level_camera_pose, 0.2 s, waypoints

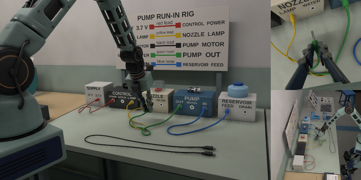R 33 348 1028, 19 91 38, 89 0 -45, 14. Base. Camera 416, -2 25 97, 100 6 0
R508587507519591538589500455014 B500500500

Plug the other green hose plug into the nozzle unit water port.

R517588515519591538589500455008
